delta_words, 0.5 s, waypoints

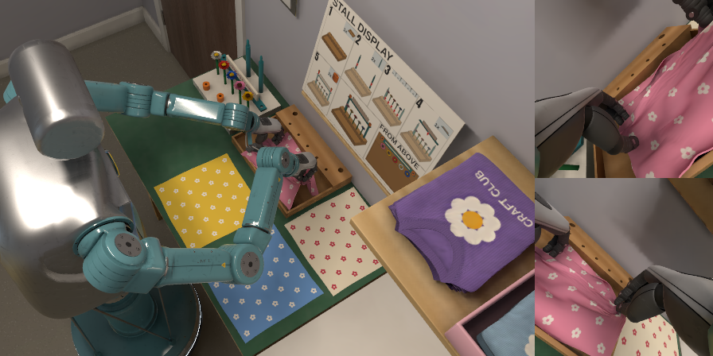R 115 1308 776, 0 100 0, 85 0 53, 0, tips 14 45 122, 21 51 124, 4 54 125. L 27 1372 934, 1 100 0, -85 1 -52, 33, tips 15 -22 124, 21 -71 125, 4 -71 125. Base. Camera 1399, 1 86 51, 100 -2 0

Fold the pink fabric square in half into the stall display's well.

R right 0t506527486i498481490m501488494 L left 1 down 3 tipaway 0 close 11t500495500i500506500m500506500
